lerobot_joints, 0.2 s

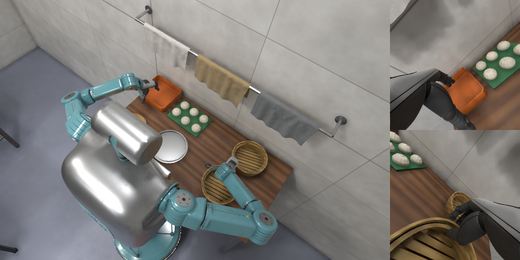R joints 72 64 -100 125 -156 61 -98, 425 -256 87, 0 0 -100, 100 0 0, 7, tips 15 36 123, 29 56 123, 5 60 124. L joints 28 56 -24 118 41 -76 37, 478 325 164, 0 0 -100, -100 0 0, 96, tips 15 12 123, 21 -106 124, 4 -106 125. Torso joints 367. Base. Camera -130 -379 1372, 42 27 -87, 62 -79 6
{"right_j1.pos": 71.7, "right_j2.pos": 64.3, "right_j3.pos": -99.7, "right_j4.pos": 125.5, "right_j5.pos": -156.0, "right_j6.pos": 61.5, "right_j7.pos": -97.5, "right_grip.pos": 8, "right_thumb_x.pos": 15.4, "right_thumb_y.pos": 36.0, "right_thumb_z.pos": 123.0, "right_index_x.pos": 28.5, "right_index_y.pos": 56.4, "right_index_z.pos": 123.4, "right_middle_x.pos": 4.6, "right_middle_y.pos": 60.3, "right_middle_z.pos": 123.9, "left_j1.pos": 27.9, "left_j2.pos": 56.3, "left_j3.pos": -24.0, "left_j4.pos": 117.7, "left_j5.pos": 41.2, "left_j6.pos": -76.4, "left_j7.pos": 37.2, "left_grip.pos": 100, "left_thumb_x.pos": 15.1, "left_thumb_y.pos": 12.0, "left_thumb_z.pos": 123.1, "left_index_x.pos": 21.2, "left_index_y.pos": -105.6, "left_index_z.pos": 124.2, "left_middle_x.pos": 4.1, "left_middle_y.pos": -106.2, "left_middle_z.pos": 125.3, "t1.pos": 366.5, "forward.pos": 0.0, "left.pos": 0.0, "turn_left.pos": 0.0}

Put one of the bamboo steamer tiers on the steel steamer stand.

{"right_j1.pos": 72.6, "right_j2.pos": 64.8, "right_j3.pos": -99.2, "right_j4.pos": 126.1, "right_j5.pos": -154.4, "right_j6.pos": 61.9, "right_j7.pos": -98.4, "right_grip.pos": 0, "right_thumb_x.pos": 18.4, "right_thumb_y.pos": 66.5, "right_thumb_z.pos": 107.8, "right_index_x.pos": 20.5, "right_index_y.pos": 43.4, "right_index_z.pos": 118.4, "right_middle_x.pos": 4.6, "right_middle_y.pos": 50.3, "right_middle_z.pos": 119.9, "left_j1.pos": 27.8, "left_j2.pos": 56.3, "left_j3.pos": -24.0, "left_j4.pos": 117.7, "left_j5.pos": 41.2, "left_j6.pos": -76.4, "left_j7.pos": 37.2, "left_grip.pos": 100, "left_thumb_x.pos": 15.1, "left_thumb_y.pos": 12.0, "left_thumb_z.pos": 123.1, "left_index_x.pos": 21.2, "left_index_y.pos": -105.6, "left_index_z.pos": 124.2, "left_middle_x.pos": 4.1, "left_middle_y.pos": -106.2, "left_middle_z.pos": 125.3, "t1.pos": 366.5, "forward.pos": 0.2, "left.pos": -0.2, "turn_left.pos": 0.0}
